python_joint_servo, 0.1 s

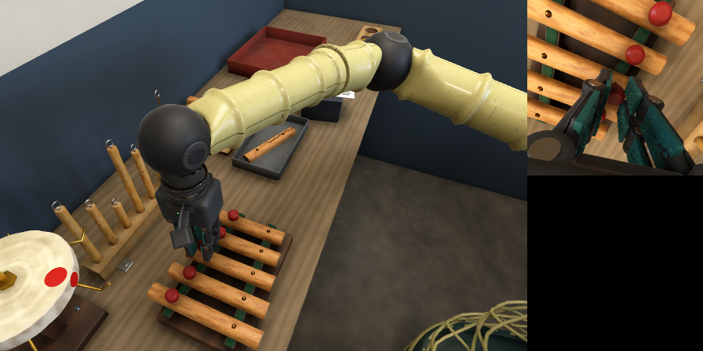R joints 101 22 92 80 99 98 -27, 834 10 102, 0 0 -100, 100 -7 0, 18. Torso joints 403. Base. Camera 667 278 592, 14 -66 -73, -98 -21 0
arm.servo_j([1.757, 0.376, 1.608, 1.390, 1.727, 1.705, -0.468])
arm.gripper.move(0.018)
torso.move(0.403)
base.move(0.000, 0.000, 0.000)

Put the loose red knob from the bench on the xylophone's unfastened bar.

arm.servo_j([1.754, 0.379, 1.609, 1.395, 1.726, 1.700, -0.466])
arm.gripper.move(0.000)
